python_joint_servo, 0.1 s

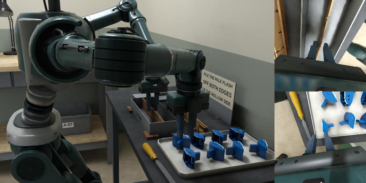R joints 115 76 -122 121 -89 80 -52, 366 -338 114, 0 1 -100, 100 9 0, 24. L joints 112 6 -128 103 -72 53 -8, 388 11 59, 0 1 -100, -100 2 0, 20. Torso joints 388. Base. Camera 42 -955 451, 27 92 -30, 96 -28 1
right.servo_j([2.001, 1.335, -2.122, 2.111, -1.548, 1.401, -0.915])
right.gripper.move(0.024)
left.servo_j([1.952, 0.101, -2.240, 1.797, -1.260, 0.922, -0.132])
left.gripper.move(0.020)
torso.move(0.388)
base.move(0.000, 0.000, 0.000)

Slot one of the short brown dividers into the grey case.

left.servo_j([1.975, 0.106, -2.197, 1.764, -1.211, 0.977, -0.175])
